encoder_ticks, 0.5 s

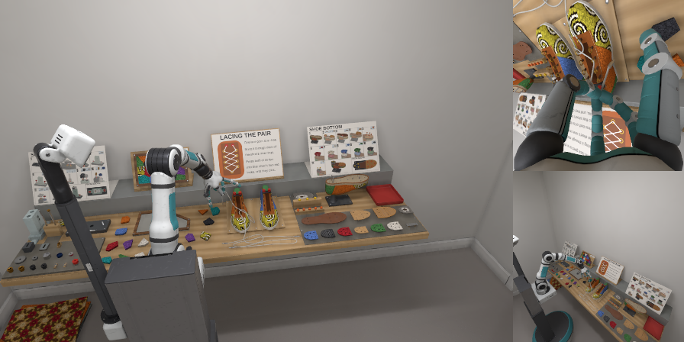R joints 12 18 108 -33 42 -5, 597 -204 205, 20 -41 -89, 95 29 8, 0, tips 0 -6 134, 89 -29 145, 5 4 136, -6 3 135, -89 -29 145. Torso joints 693. Base. Camera -833 -279 1203, 85 -6 -53, -10 -99 -5
2181,2249,3277,1671,2522,1993,0,0,-6,134,89,-29,145,5,4,136,-6,3,135,-89,-29,145,693,0,0,2048

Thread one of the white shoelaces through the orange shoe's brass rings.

2221,2187,3155,1886,2683,1778,0,0,4,125,90,-29,145,-3,-4,128,2,-3,128,-89,-29,145,693,0,0,2048
